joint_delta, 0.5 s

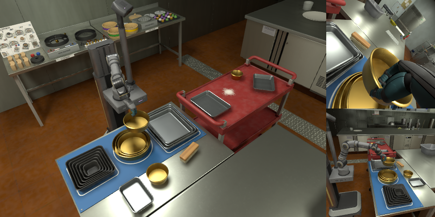R joints 25 16 5 79 14 50 -26, 560 -137 1017, 2 0 -100, 100 0 2, 0, tips 14 28 105, 17 38 99, 4 37 95. Torso joints 433. Base. Camera 1557 -574 1990, -63 42 -66, 58 81 -5

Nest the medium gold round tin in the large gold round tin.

R524526501517525474458500t500531485i500487491m501494495
